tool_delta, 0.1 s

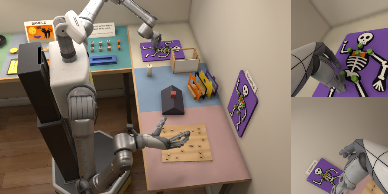R 124 938 669, 68 -3 73, 73 0 -68, 104, tips 9 -10 133, 25 112 135, 7 113 135, -11 113 131. L 76 1206 1539, 4 100 6, -55 7 -83, 9, tips 17 -32 123, 19 -66 125, 7 -47 72, -10 -44 64. Base. Camera 1233, 0 75 66, 100 0 0

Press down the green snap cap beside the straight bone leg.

R500500500500500500500 L500500492505505512505t500502500i499495499m500500506r500501506 B500500500
